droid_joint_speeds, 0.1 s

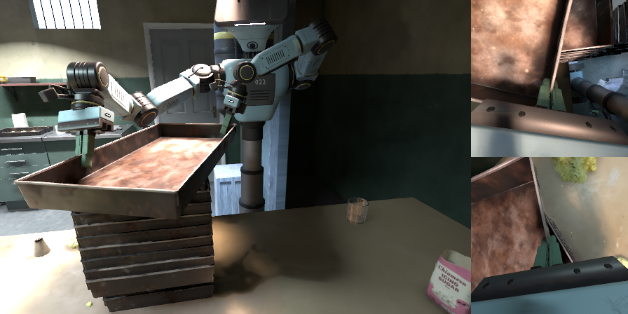R joints 53 51 -15 66 47 -90 14, 564 -576 1289, 45 -8 -89, -39 -91 -11, 3. L joints 118 -11 -111 94 -61 44 -22, 306 -201 1285, -3 -36 -93, -91 39 -12, 3. Torso joints 560. Camera 1168 -366 1475, -92 22 -31, 24 97 -1

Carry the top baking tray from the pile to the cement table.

[-0.01, 0.00, 0.01, 0.00, 0.00, 0.00, 0.00, 1.00, 0.02, 0.00, 0.01, 0.02, 0.00, 0.00, 0.02, 1.00, 0.000]
